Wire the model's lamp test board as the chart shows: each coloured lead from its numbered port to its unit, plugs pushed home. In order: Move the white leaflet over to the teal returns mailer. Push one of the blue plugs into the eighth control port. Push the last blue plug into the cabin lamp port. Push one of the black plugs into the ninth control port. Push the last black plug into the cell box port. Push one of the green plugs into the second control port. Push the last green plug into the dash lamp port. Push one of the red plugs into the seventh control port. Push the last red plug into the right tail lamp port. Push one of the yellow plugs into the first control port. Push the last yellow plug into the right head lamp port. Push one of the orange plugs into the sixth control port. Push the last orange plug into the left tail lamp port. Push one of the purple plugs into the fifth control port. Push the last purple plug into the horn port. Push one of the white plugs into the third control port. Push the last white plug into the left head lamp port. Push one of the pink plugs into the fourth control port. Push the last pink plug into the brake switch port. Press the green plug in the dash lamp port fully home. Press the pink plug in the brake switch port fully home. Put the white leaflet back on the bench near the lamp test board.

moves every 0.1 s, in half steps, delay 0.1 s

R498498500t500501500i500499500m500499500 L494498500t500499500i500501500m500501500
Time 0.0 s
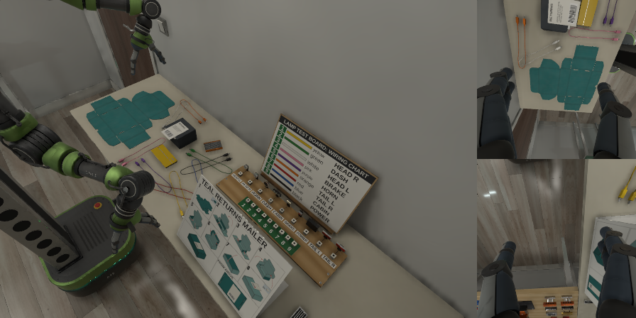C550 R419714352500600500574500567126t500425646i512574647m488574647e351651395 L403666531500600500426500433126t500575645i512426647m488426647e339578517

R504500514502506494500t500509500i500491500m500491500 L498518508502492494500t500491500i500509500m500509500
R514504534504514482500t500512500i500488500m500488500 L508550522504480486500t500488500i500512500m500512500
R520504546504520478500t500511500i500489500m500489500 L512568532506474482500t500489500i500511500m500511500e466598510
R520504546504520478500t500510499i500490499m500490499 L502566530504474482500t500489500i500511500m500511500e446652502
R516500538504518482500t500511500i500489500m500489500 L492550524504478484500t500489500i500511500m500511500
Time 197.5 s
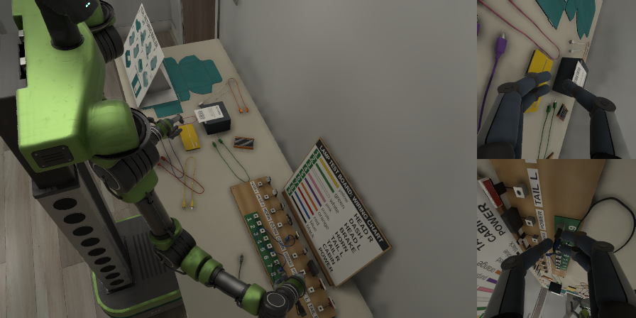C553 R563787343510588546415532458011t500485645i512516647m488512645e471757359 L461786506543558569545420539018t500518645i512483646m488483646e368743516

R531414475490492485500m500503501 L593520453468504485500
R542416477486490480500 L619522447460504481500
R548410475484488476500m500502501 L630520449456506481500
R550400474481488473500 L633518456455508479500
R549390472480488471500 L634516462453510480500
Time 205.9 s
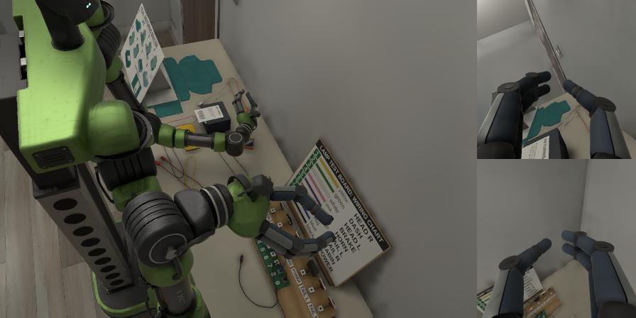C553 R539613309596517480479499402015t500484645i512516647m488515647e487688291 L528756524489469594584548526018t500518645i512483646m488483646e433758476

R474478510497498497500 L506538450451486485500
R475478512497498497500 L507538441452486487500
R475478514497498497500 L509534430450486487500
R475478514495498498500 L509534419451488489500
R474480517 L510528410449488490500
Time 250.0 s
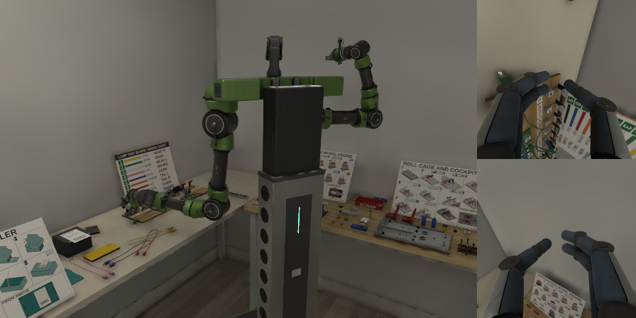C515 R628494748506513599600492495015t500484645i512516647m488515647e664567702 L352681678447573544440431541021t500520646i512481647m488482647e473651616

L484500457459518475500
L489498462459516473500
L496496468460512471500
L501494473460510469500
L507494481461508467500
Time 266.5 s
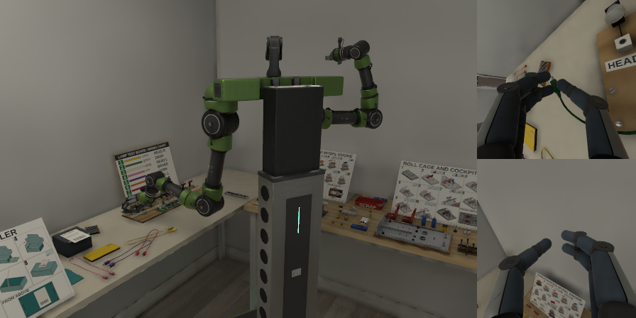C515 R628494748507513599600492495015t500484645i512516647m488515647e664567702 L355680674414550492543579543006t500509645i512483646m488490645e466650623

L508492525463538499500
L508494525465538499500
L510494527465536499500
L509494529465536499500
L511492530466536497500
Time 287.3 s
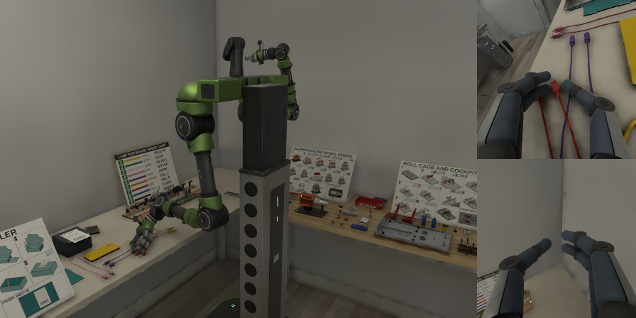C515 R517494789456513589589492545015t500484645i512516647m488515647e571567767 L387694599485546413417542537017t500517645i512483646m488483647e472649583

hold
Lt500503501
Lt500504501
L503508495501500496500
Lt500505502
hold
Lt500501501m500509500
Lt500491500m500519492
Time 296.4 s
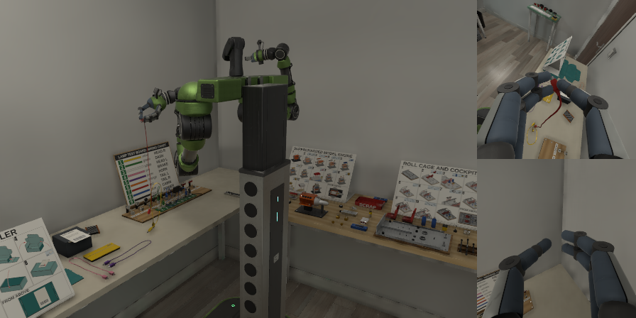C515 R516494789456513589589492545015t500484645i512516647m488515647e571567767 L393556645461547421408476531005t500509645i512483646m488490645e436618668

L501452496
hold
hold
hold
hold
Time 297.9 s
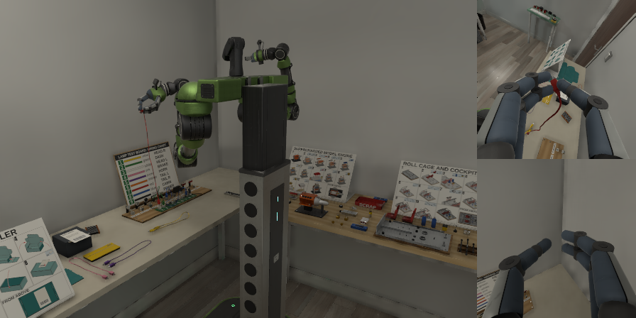C515 R516494789456513589589492545015t500484645i512516647m488515647e571567767 L393547645461547421408476531005t500509645i512483646m488490645e434611673

hold
hold
hold
hold
hold
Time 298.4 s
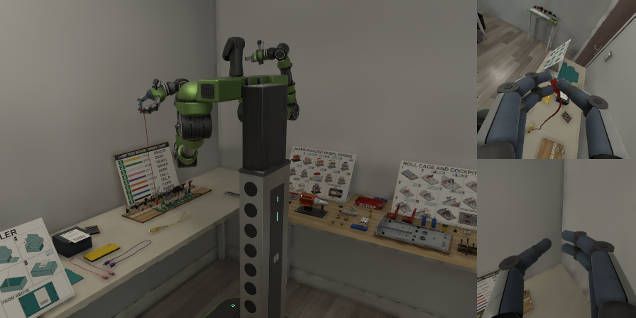C515 R516494789456513589589492545015t500484645i512516647m488515647e571567767 L393547645461547421408476531005t500509645i512483646m488490645e434611673

hold
hold
hold
hold
hold
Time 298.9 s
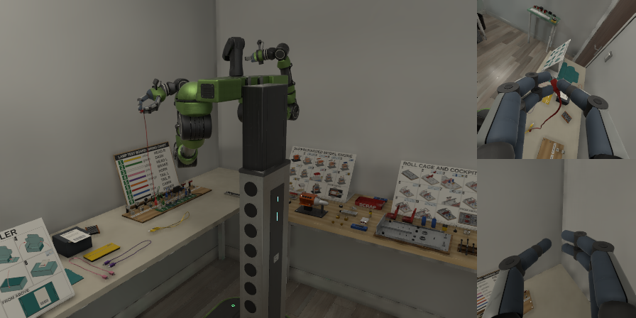C515 R516494789456513589589492545015t500484645i512516647m488515647e571567767 L393547645461547421408476531005t500509645i512483646m488490645e434611673

hold
hold
hold
hold
hold
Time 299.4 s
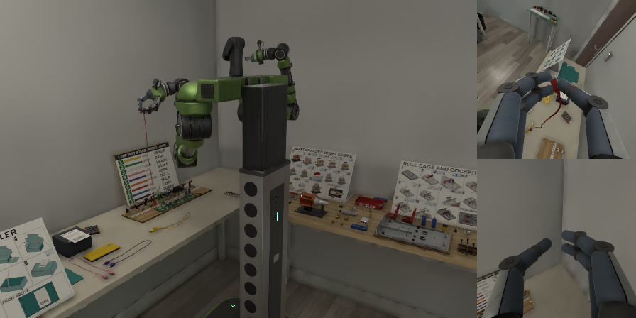C515 R516494789456513589589492545015t500484645i512516647m488515647e571567767 L393547645461547421408476531005t500509645i512483646m488490645e434611673

hold
hold
hold
hold
hold
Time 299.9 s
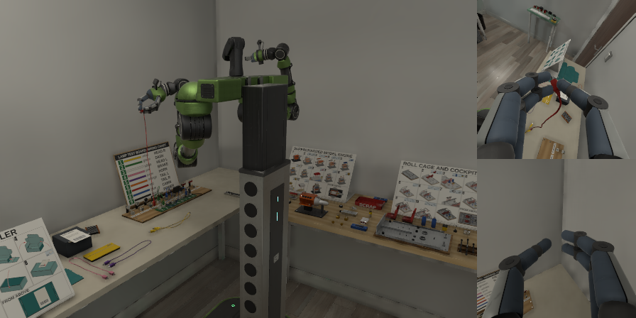C515 R516494789456513589589492545015t500484645i512516647m488515647e571567767 L393547645461547421408476531005t500509645i512483646m488490645e434611673

hold
hold
hold
hold
hold
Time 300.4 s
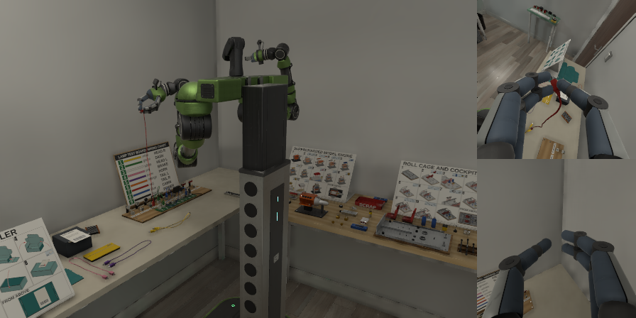C515 R516494789456513589589492545015t500484645i512516647m488515647e571567767 L393547645461547421408476531005t500509645i512483646m488490645e434611673

hold
hold
hold
hold
hold
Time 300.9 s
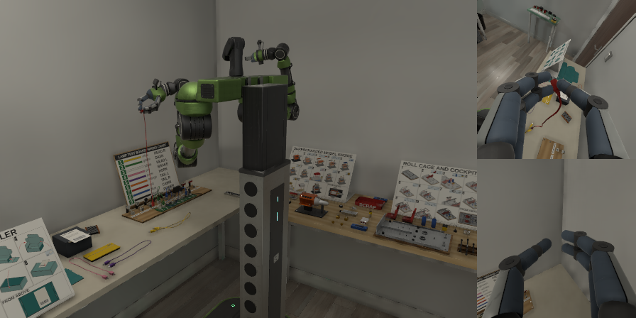C515 R516494789456513589589492545015t500484645i512516647m488515647e571567767 L393547645461547421408476531005t500509645i512483646m488490645e434611673

hold
hold
hold
L481520493
L464540489
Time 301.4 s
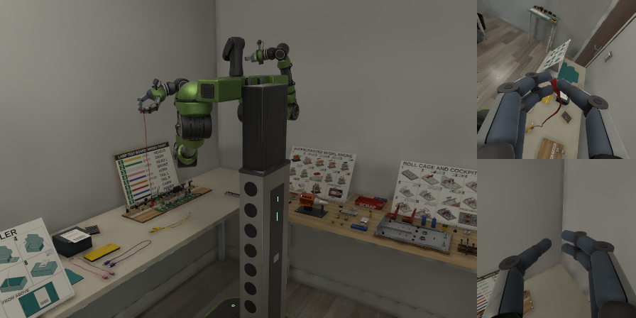C515 R516494789456513589589492545015t500484645i512516647m488515647e571567767 L393547645461547421408476531005t500509645i512483646m488490645e434611673

L448558487
L442566485
L440568485
L440568485
L442568485
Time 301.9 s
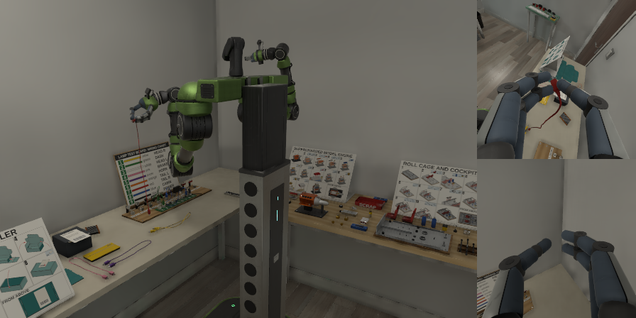C515 R516494789456513589589492545015t500484645i512516647m488515647e571567767 L383558643461546420408476531005t500509645i512483646m488490645e429619664

L441568487
L441568487
L439568487
L440568485
L440568485
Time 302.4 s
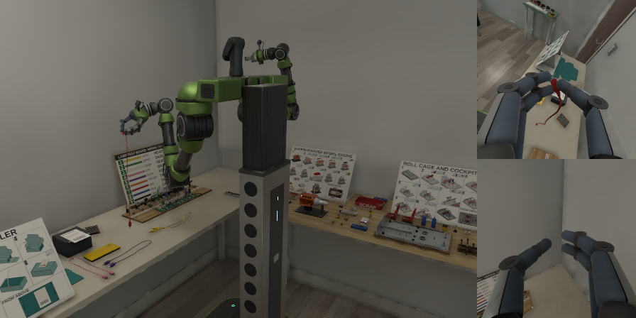C515 R516494789456513589589492545015t500484645i512516647m488515647e571567767 L371572641461546420408476531005t500509645i512483646m488490645e426629652

L442568485
L445568488
L466568496
L490570506
L511570515
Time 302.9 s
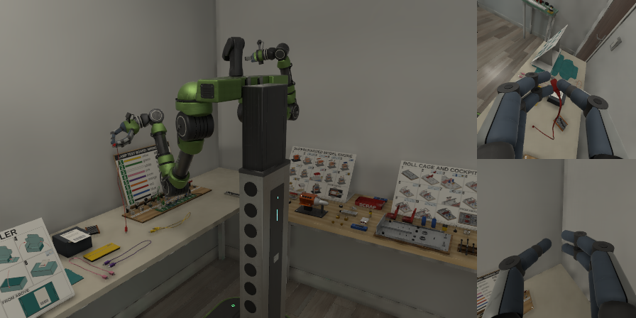C515 R516494789456513589589492545015t500484645i512516647m488515647e571567767 L361585640461546420408476531005t500509645i512483646m488490645e425636641

L522570520
L524568520
L522566518
L517548513
hold
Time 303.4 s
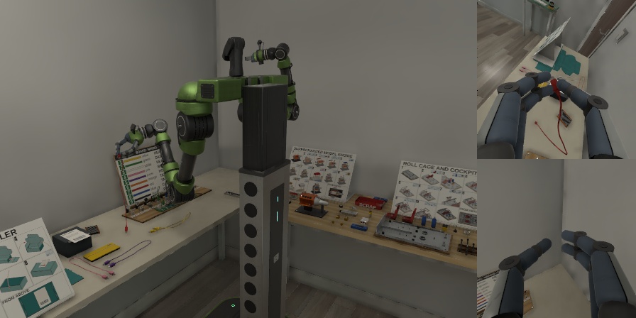C515 R517494789456513589589492545015t500484645i512516647m488515647e571567767 L365599644461546420408475531005t500509645i512483646m488490645e432641635

hold
hold
L501500496
hold
hold
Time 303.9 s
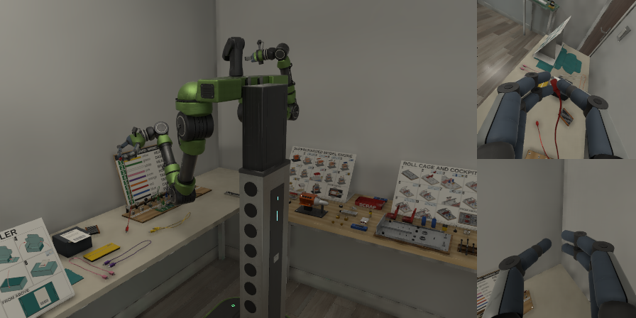C515 R516494789456513589589492545015t500484645i512516647m488515647e571567767 L365601645461546421408476531005t500509645i512483646m488490645e434642633

hold
hold
hold
L501498496
hold
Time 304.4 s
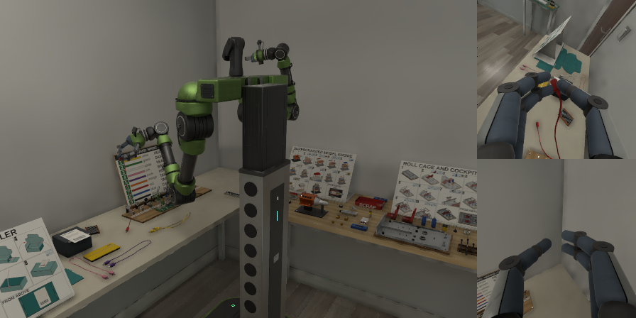C515 R516494789456513589589492545015t500484645i512516647m488515647e571567767 L365601644461546421408476531005t500509645i512483646m488490645e434642633

hold
hold
hold
hold
hold
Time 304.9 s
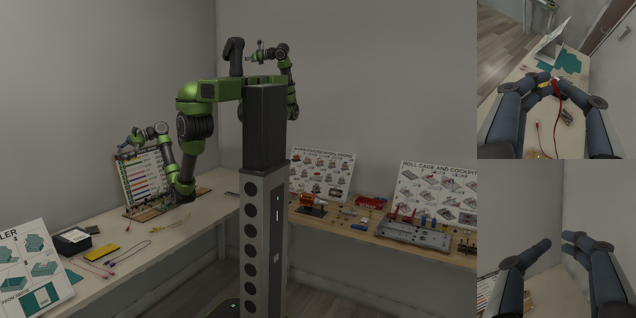C515 R516494789456513589589492545015t500484645i512516647m488515647e571567767 L365601644461546421408476531005t500509645i512483646m488490645e434642633

hold
hold
hold
hold
hold
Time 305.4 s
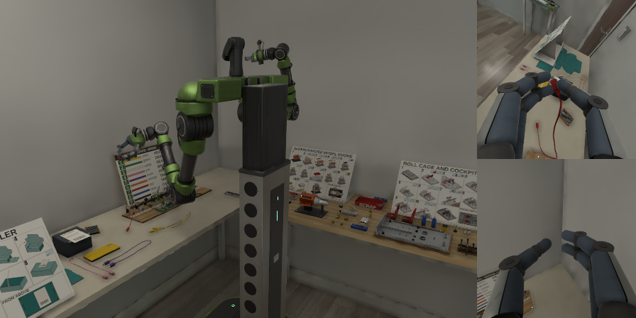C515 R516494789456513589589492545015t500484645i512516647m488515647e571567767 L365601644461546421408476531005t500509645i512483646m488490645e434642633

hold
hold
hold
hold
hold
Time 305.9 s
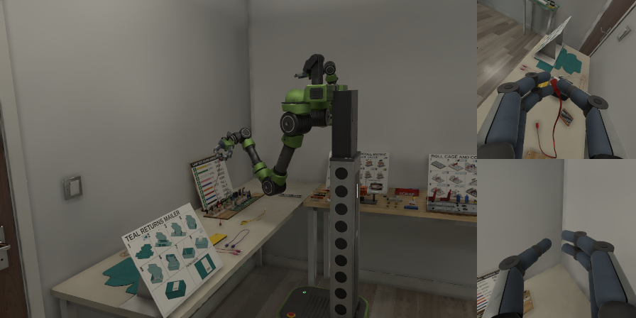C510 R601480912444513582582492557015t500484645i512516647m488515647e659553898 L473587747473546416405476517005t500509645i512483646m488490645e542629746

L519520527513506499500
L536540558525512497500
L553556587536518496500
L558558595539518495500
L561560599540518493500
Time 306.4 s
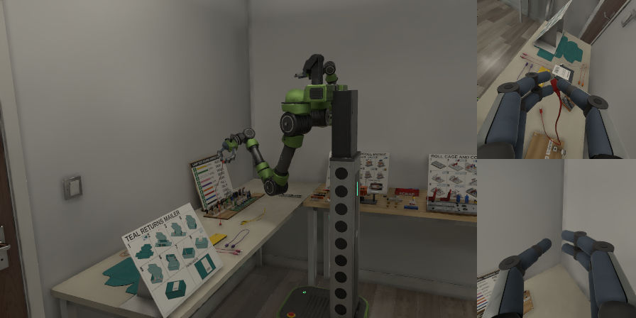C510 R601480912444513582582492557015t500484645i512516647m488515647e659553898 L478593756468557424406474520005t500509645i512483646m488490645e545629747

L558560600541516491500
L558560602541516491500
L558560602541514489500
L558560602541512489500
L556560601541510489500
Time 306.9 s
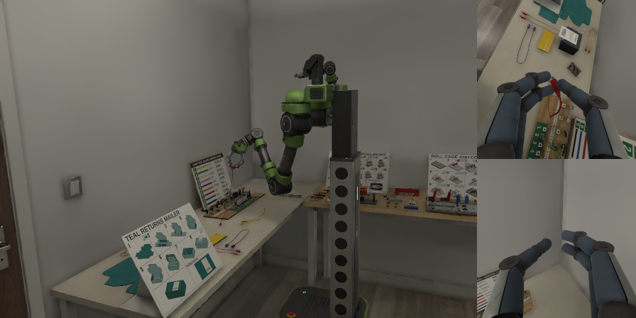C510 R601480912444513582582492557015t500484645i512516647m488515647e659553898 L489606777464576446407473524005t500509645i512483646m488490645e551630749

L556560601543508490500
L554560600544506488500
L554562600545504486500
L554562600545504486500
L554564600544504483500
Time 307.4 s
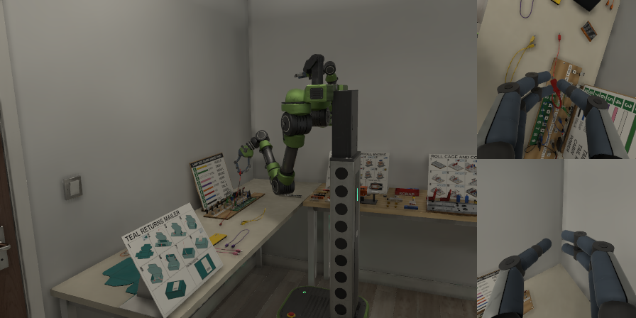C510 R601480912444513582582492557015t500484645i512516647m488515647e659553898 L499618798468590471406474521005t500509645i512483646m488490645e555630750

L556564599544506482500
L556564599543506481500
L556564599541508478500
L556562599538510477500
L554560594535512478500
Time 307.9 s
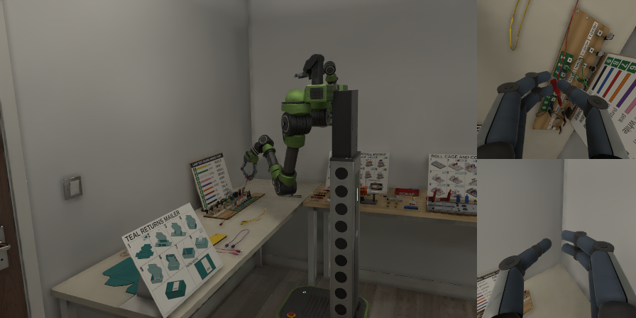C510 R601480912444513582582492557015t500484645i512516647m488515647e659553898 L510631819479598499404480518005t500509645i512483646m488490645e558631750

L539544568527510483500
L523524538
hold
hold
hold
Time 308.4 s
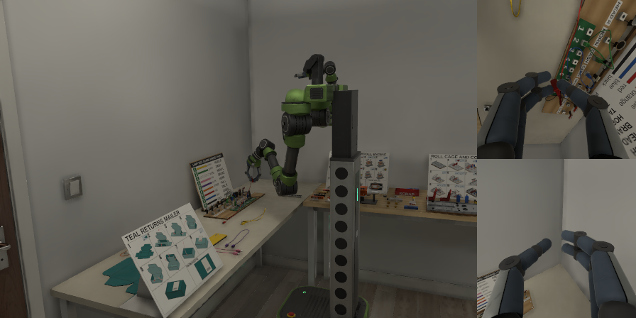C510 R601480912444513582582492557015t500484645i512516647m488515647e658553898 L516638831489598513403486520005t500509645i512483646m488490645e559631749

hold
hold
hold
L499498497
hold
